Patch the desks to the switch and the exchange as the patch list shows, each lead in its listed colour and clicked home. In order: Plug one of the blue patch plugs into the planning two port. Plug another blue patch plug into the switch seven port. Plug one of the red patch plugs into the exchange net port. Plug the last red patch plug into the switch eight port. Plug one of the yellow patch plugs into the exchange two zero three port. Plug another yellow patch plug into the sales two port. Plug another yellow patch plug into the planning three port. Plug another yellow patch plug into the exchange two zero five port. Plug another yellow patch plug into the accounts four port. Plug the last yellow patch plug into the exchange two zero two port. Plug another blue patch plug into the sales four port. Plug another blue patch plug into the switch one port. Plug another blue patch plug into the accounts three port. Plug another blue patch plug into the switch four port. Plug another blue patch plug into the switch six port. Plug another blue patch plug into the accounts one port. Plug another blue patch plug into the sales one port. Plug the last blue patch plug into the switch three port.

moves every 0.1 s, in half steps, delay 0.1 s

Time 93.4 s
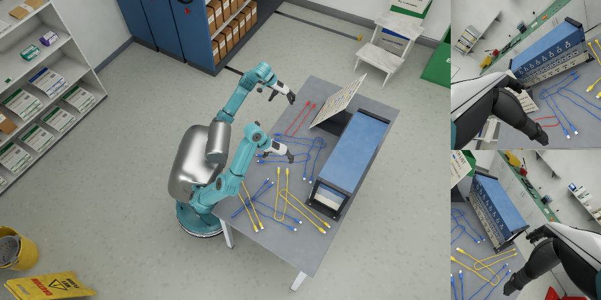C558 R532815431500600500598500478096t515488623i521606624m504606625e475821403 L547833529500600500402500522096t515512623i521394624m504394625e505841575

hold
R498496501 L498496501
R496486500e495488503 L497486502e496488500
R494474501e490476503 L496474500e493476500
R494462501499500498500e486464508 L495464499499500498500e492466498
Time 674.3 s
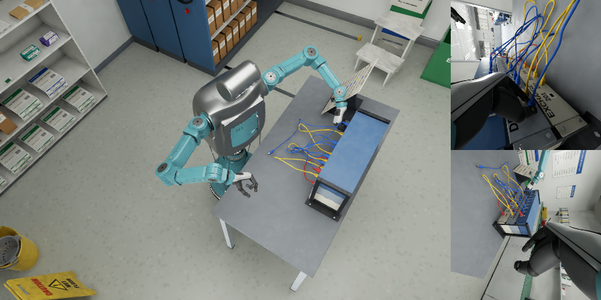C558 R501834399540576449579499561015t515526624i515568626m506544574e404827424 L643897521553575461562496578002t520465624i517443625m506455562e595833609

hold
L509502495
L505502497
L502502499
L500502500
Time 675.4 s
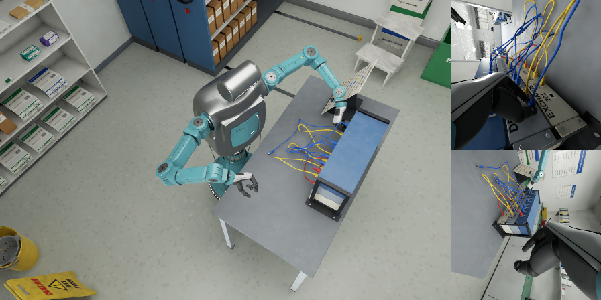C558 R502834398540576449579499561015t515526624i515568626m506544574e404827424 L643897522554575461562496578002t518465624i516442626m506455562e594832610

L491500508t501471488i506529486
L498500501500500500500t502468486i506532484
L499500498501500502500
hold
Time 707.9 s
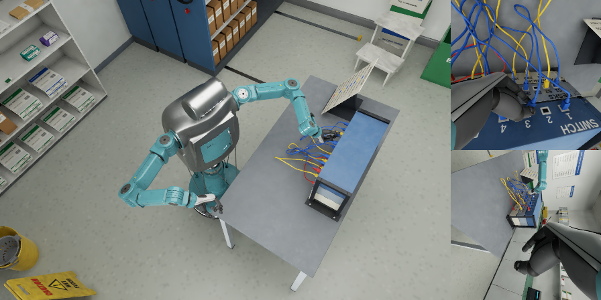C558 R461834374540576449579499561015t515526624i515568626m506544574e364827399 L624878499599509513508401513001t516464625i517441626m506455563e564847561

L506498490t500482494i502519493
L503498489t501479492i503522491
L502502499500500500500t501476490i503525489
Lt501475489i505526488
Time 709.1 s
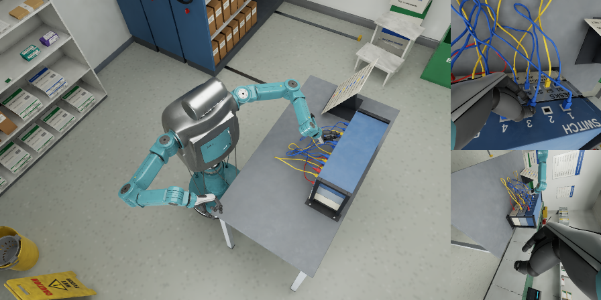C558 R461834374540576449579499561015t515526624i515568626m506544574e364827399 L624879498599509513508401512001t517463624i517441626m506455562e564847560

hold
L500498500504500500500t500487496i501514495
L497498499513500502500t500488496i501513495m500500501
L499498498513500502500t500489497
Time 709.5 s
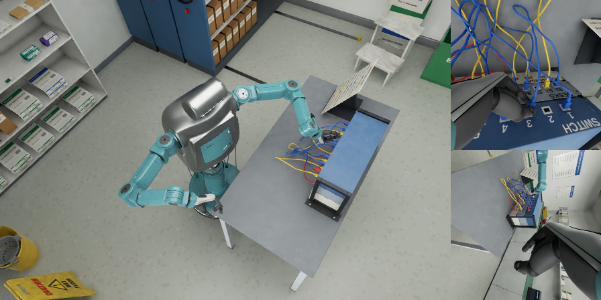C558 R461834374540576449579499561015t515526624i515568626m506544574e364827399 L624878499599509513508401508001t516464624i516442626m506455562e564847559

L502498496i502512496
L504500495
L503500494t500489497i502511497
L500500493i502512496
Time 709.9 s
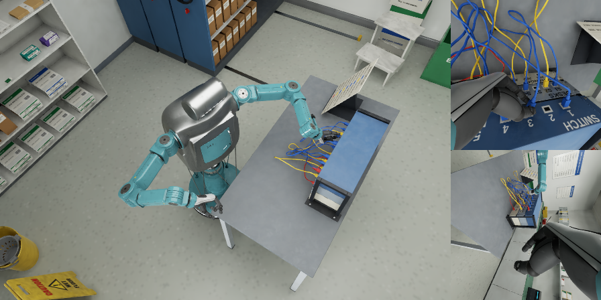C558 R461834374540576449579499561015t515526624i515568626m506544574e364827399 L624878498599510513509401505001t516464625i516441626m506455563e565848558

L499498491t500487496i502514495
L498500489t500486495i503516494
L499500487500500500500t500484494i503518493
L499500487t500482494i503519493
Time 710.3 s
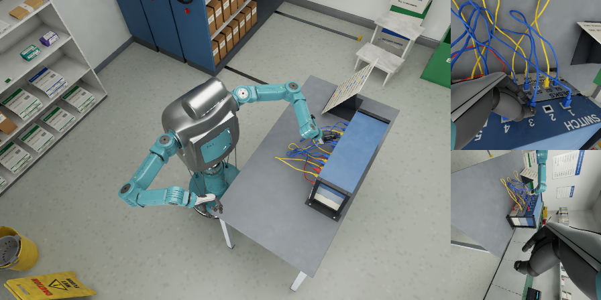C558 R461834374540576449579499561015t515526624i515568626m506544574e364827399 L624878497599509514509401505001t518463625i517441626m506455563e565848557

L502500487t500480493i503521492
L505500488i503521492
Lt499481493
hold
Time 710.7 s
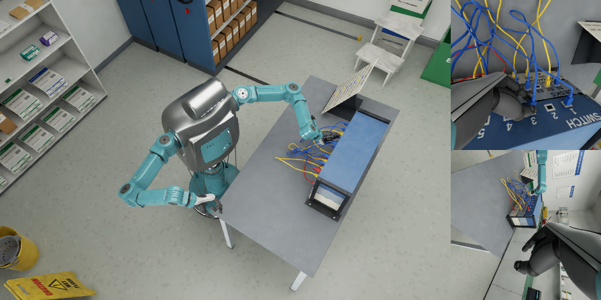C558 R461834374540576449579499561015t515526624i515568626m506544574e364827399 L624878496599509514509401505000t519463625i519441627m506455563e565849555

hold
hold
L507500489499500503500t500473488i503529486
L513498483500500504500t501469485i504533483
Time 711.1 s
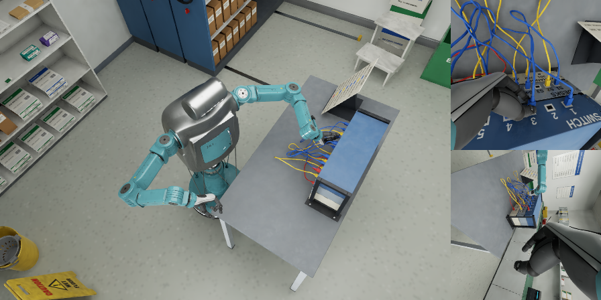C558 R461834374540576449579499561015t515526624i515568626m506544574e364827399 L624878496598510514510401505000t518463625i518441626m506455563e565849555

L517498481501502502500t501468484i505534482
L519498480
L521498481498502501500
L521496481499502503500
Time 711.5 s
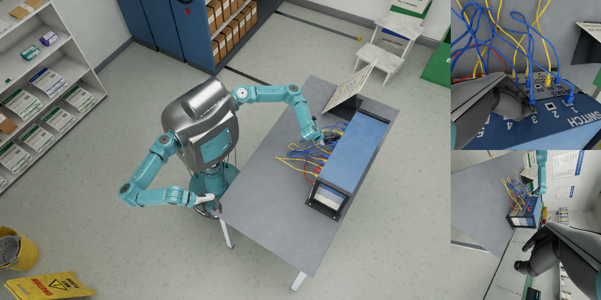C558 R461833375541576449579499561015t515526624i515568626m506544574e364827399 L625878495598512515511401503000t520461624i516441626m506455563e565849553

L521500484497502499500
L521504484493502495500
hold
L521500484497504499500
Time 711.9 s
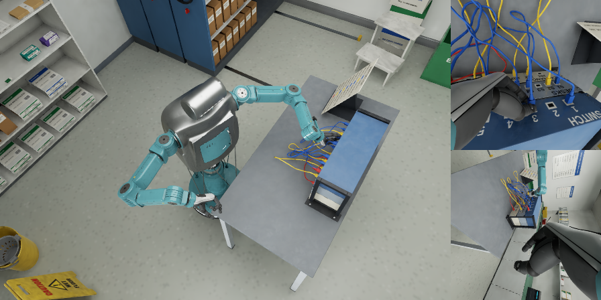C558 R460833375541576449579499561015t515526624i515568626m506544574e364827399 L625878495598511515510401504000t520461624i516441626m506455563e565849552

hold
hold
hold
L509500492t498473488i505531485m500501501
L502500499t496487495i502518493m500501504
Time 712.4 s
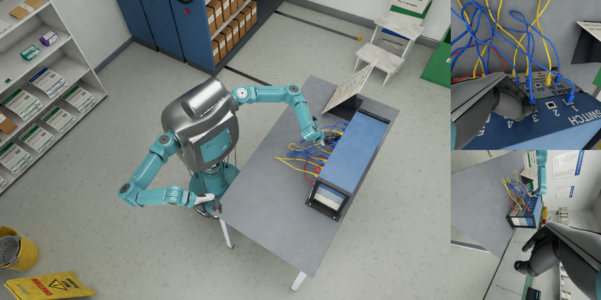C558 R460834375541576449579499561015t515526624i515568626m506544574e364827399 L625878495598511514511401503000t521461624i516441626m506455563e565849553

L502500499t495503500i500502498m500501508
L501500497t495509500i499495499m500501509
L500502500499506494500t496509500m500500508
L497504506500512488500t496509500i499495499m500501506
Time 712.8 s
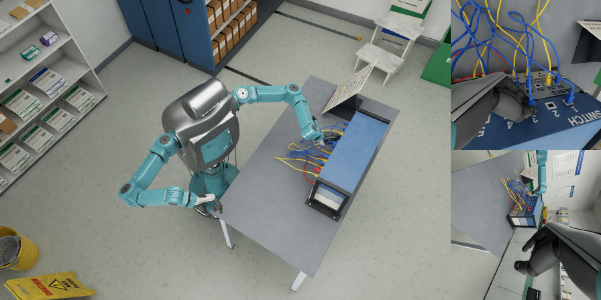C558 R461834374540576449579499561015t515526624i515568626m506544574e364827399 L625878495599510513510401504004t516466624i516438625m506456571e565849555

L494506513504514486500t499503500i500498500m500500504
L494506513504514486500m500500503
hold
L498500501501504497500t501499500i500501500m500500499
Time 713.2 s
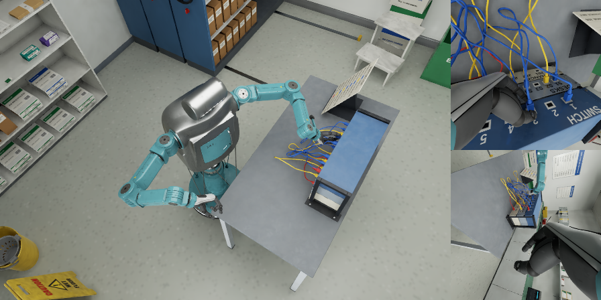C558 R461834374540576449579499561015t515526624i515568626m506544574e364827399 L624879497600501503501400501011t514472624i515435625m506457576e564848561

L500500500
Lm500500498
hold
Lt500498500i500502500
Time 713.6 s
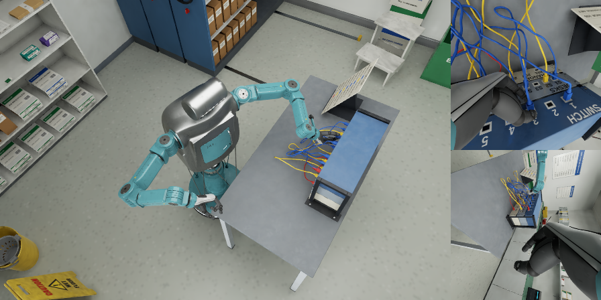C558 R461834374540576449579499561015t515526624i515568626m506544574e364827399 L623879497600500502500400501010t515471624i516436625m506456575e564848561

Lt500496500i500504500
hold
Lt500497500i500504500
Lt500497500i500504500
Lt500497500i501504500
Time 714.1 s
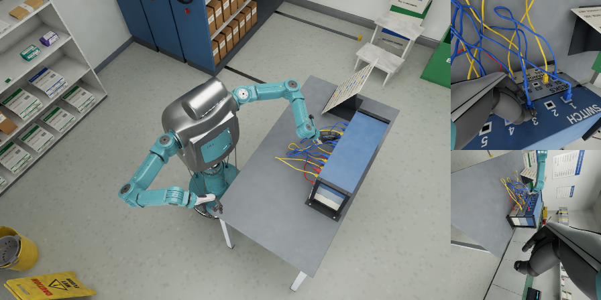C558 R461834374540576449579499561015t515526624i515568626m506544574e364827399 L623879497600500502500400501004t515467624i516440625m506457575e564848561

Lt500497500i500499500
Lt500495499i501507498m500500499
Lt501484494i503518493m500500497
Lt503473488i506529486
Lt504471486i506530484m500500497
Lt503471486i506530484m500500497
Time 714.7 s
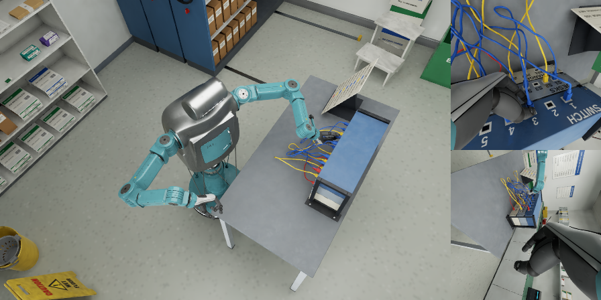C558 R461834374540576449579499561015t515526624i515568626m506544574e364827399 L624879497600500502500400501000t516464624i516443625m507456571e564848561

Li506530485m500500497
Lm500500497
Lm500500497
hold
Li506530484m500500497
hold
Lm500500497
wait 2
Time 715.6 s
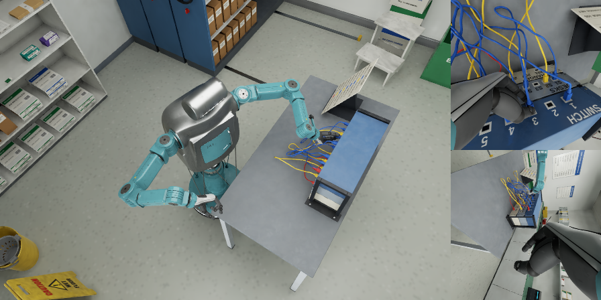C558 R461834374540576449579499561015t515526624i515568626m506544574e364827399 L624879497600500502500400501000t516464623i516443625m507456565e564848561

L503498501m500499498
L505498501
L511498498
L515498494
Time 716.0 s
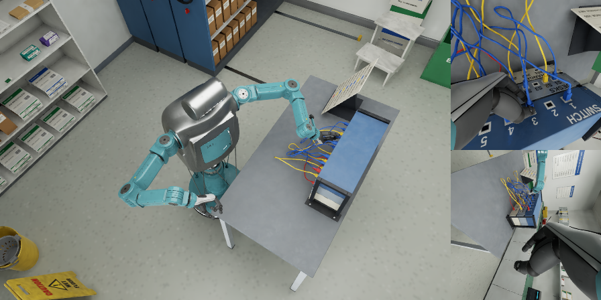C558 R461834374540576449579499561015t515526624i515568626m506544574e364827399 L624879497600501502501400501000t516464623i516443625m507455563e564848561

L518498492
L522496490499500498500
L521496488
L521496488
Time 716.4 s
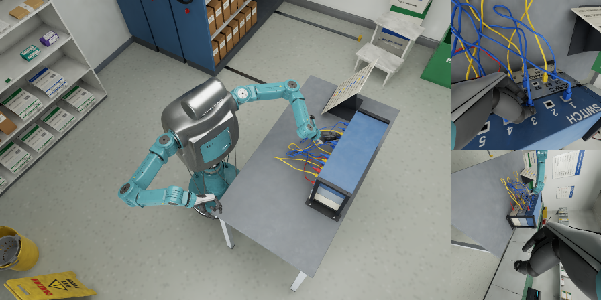C558 R461834374541576449579499561015t515526624i515568626m506544574e364827399 L625879496600501503501400501000t516464623i516443625m507455563e564848560

L516498491
L517500493
hold
L518498492
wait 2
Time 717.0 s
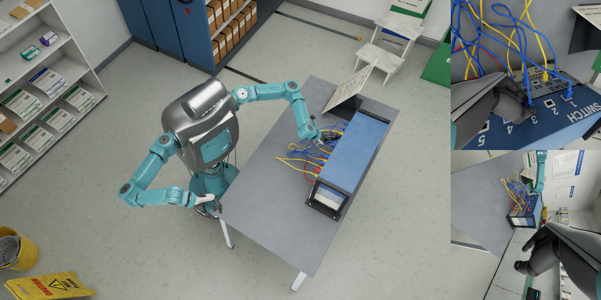C558 R461834375541576449579499561015t515526624i515568626m506544574e364827399 L625879496600501503501400501000t517464623i516443625m507455563e564848559

L508498498t501485495i502516494
L501498502t499500500i500501500
L501498502t500501500i500499500
L502498499t500501500i500499500
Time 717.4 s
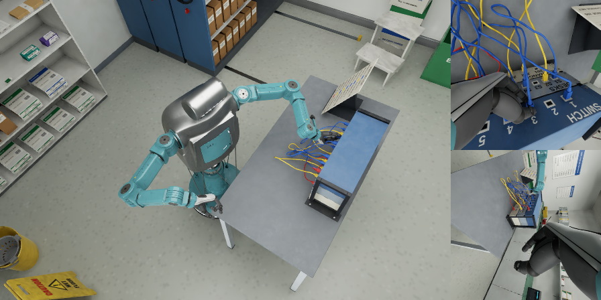C558 R461834374540576449579499561015t515526624i515568626m506544574e364827399 L625879496600500502500400501003t516466624i516442626m507455563e564848560

Lt501501499i500499499
L500500500t501502500i500498500
L489500502t500508500i500492500m500501504
L478498501t499507501i499491500
L465498504i499494500m500501508
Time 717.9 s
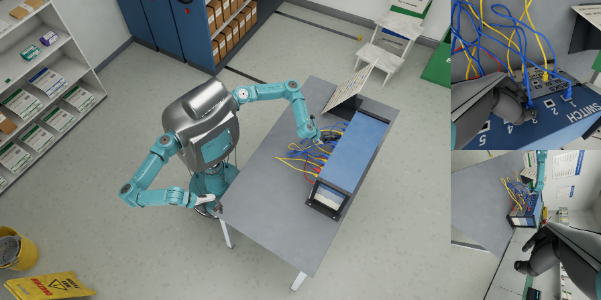C558 R461834374540576449579499561015t515526624i515568626m506544574e364827399 L624878496600500502500400501009t516470624i516436625m507456565e564848561

L458496511m500500505
L453492518t499500500m499500504
L448486525i500501500m499500502
L448476534m500500502
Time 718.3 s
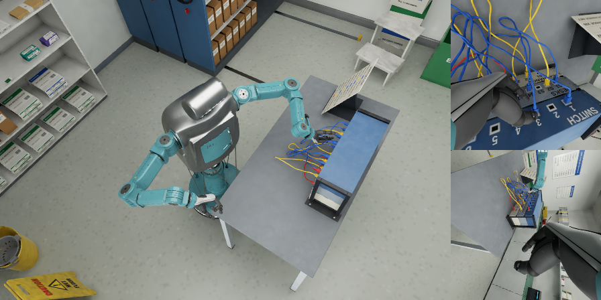C558 R461834374540576449579499561015t515526624i515568626m506544574e364827399 L614877499600500502500400501015t515474624i515432625m506456571e563846565

L453468543m500500502
L461460548m500500502
L468452548m500500502
L477448543m500500502
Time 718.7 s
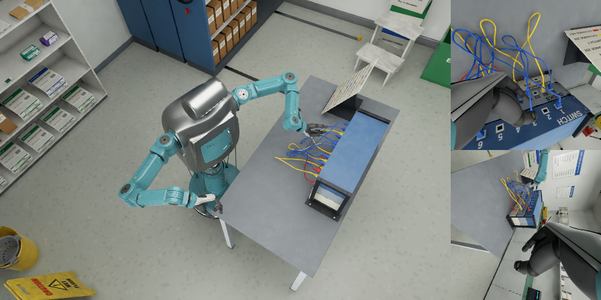C558 R461834374540576449579499561015t515526624i515568626m506544574e364827399 L605870508600500502500400502014t515474624i515433625m506457573e560839575

L484450541
L490454535
L493456532
L496462525
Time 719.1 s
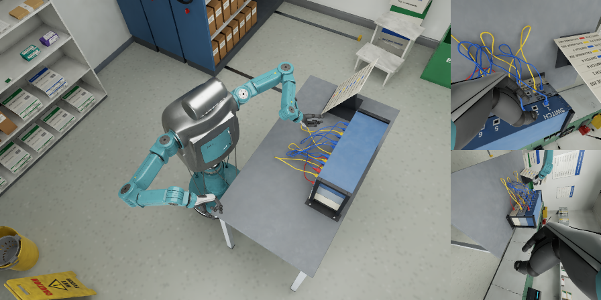C558 R461834374540576449579499561015t515526624i515568626m506544574e364827399 L601859516600500502500400502014t515474624i515433625m506457574e556831583

L498468520
L500480512
hold
hold
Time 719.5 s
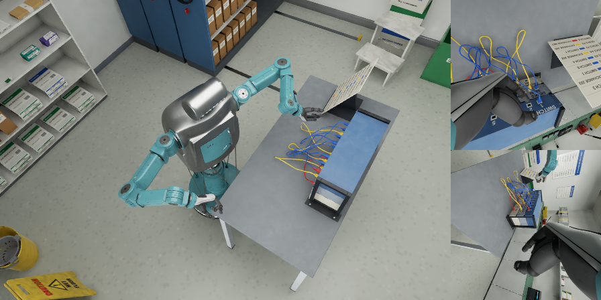C558 R461834374540576449579499561015t515526624i515568626m506544574e364827399 L601854520600500502500400502014t515474624i515433625m506457574e554828586

hold
B499501500
B498505500
B497512500
B495519500
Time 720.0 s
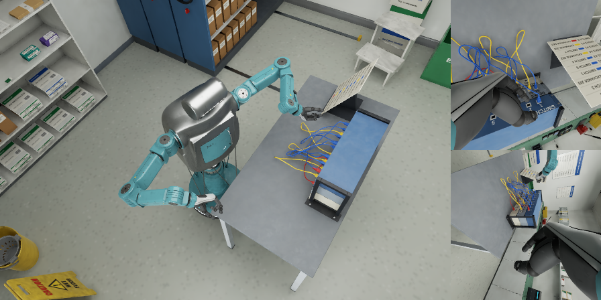C558 R462834375541576449579499561015t515526624i515568626m506544574e365827402 L601853521600500502500400501014t515474624i515433625m506457574e555829587

B494524500
B492530500
B490535500
B489540500
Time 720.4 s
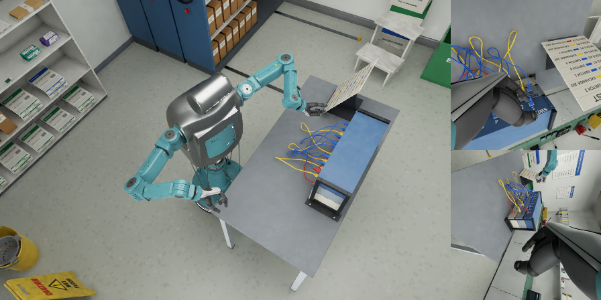C558 R469834385541576449579499561015t515526624i515568626m506544574e373827412 L609853531600500502500400501014t515474624i515433625m506457574e563829598

B488545500
B486550500
B485554499
B484557499
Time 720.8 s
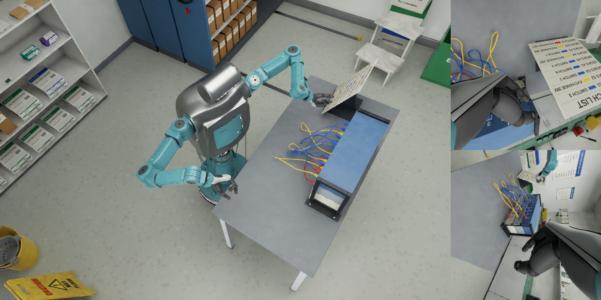C558 R482834402540576449579499561015t515526624i515568626m506544574e386827430 L622854548600500502500400501014t515474624i515433625m506457574e577829616

B484560500
B483563500
B482566500
B481567499
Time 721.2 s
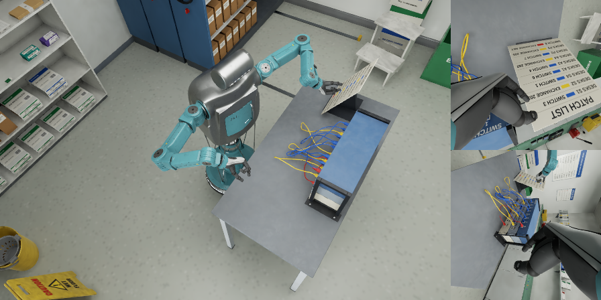C558 R499834425540576449579499561015t515526624i515568626m506544574e404827454 L639854570600500502500400501014t515474624i515433625m506457574e594829639

B481568499
B482569500
B482569500
B481569500
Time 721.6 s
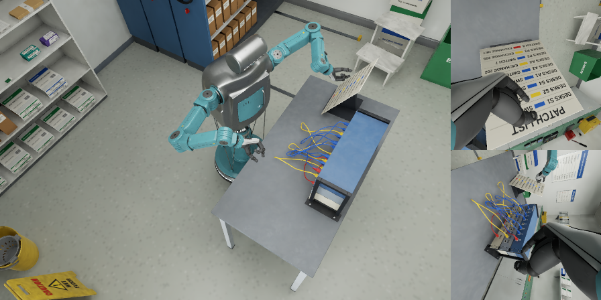C558 R518834450540576449579499561015t515526624i515568626m506544574e423827479 L658854596600500502500400502014t515474624i515433625m506457574e613829665

B481567499
B482565499
L499500498 B483563500
B483561500
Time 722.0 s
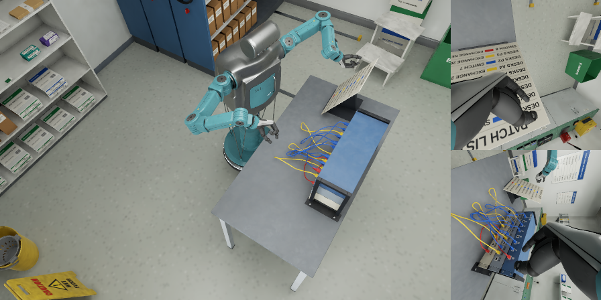C558 R536834475540576449579499561015t515526624i515568626m506544574e441827504 L676854620600500502500400502014t515474624i515433625m506457574e632829689

B484558500
B485555500
B486550500
B488546499
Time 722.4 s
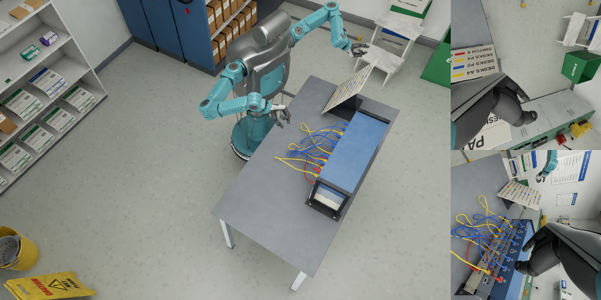C558 R552834496540576449579499561015t515526624i515568626m506544574e456827524 L692854642600500502500400502014t515474624i515433625m506457574e647829709

B489541499
B490536500
B492530500
B494524500
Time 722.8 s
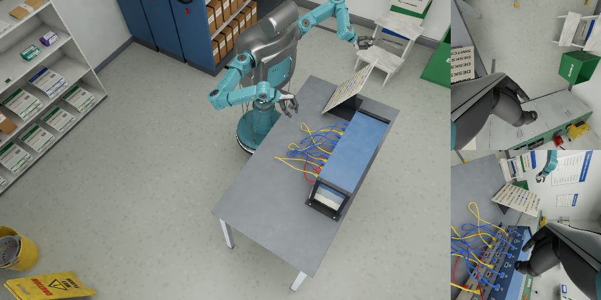C558 R563834511540576448580499561015t515526624i515568626m506544574e466827538 L703854656600500502500400502014t515474624i515433625m506457574e657829723

B495518500
B496513500
B498507500
hold
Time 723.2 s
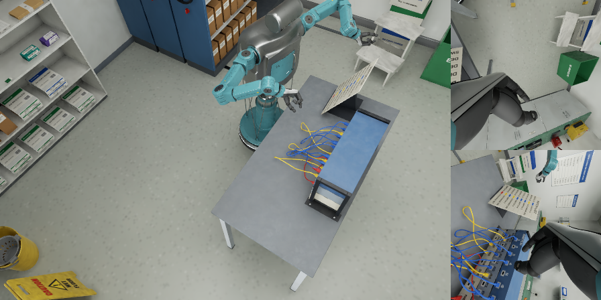C558 R567834517540576448580499561015t515526624i515568626m506544574e470827543 L708854662600500502500400502014t515474624i515433625m506457574e661829728

hold
hold
hold
hold
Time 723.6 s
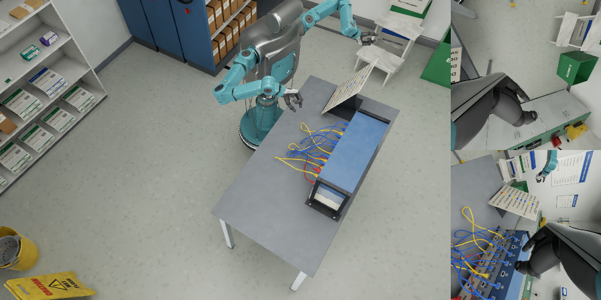C558 R567834517540576449580499561015t515526624i515568626m506544574e470827543 L708854662600500502500400501014t515474624i515433625m506457574e661829727

hold
hold
L498512497504506500500t500506500i500494500
L498524492509512499500t500512500i500488500
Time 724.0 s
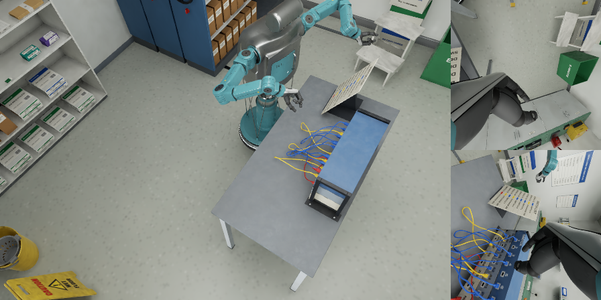C558 R567834517540576449580499561015t515526624i515568626m506544574e470827543 L708855661600500500500400500015t515474624i515432625m506457574e661829728

L495526491513520499500t500517500i500484500
L496524493517526497500t500517500i500484500
L497522495519530496500
L497524495521532497500t500506500
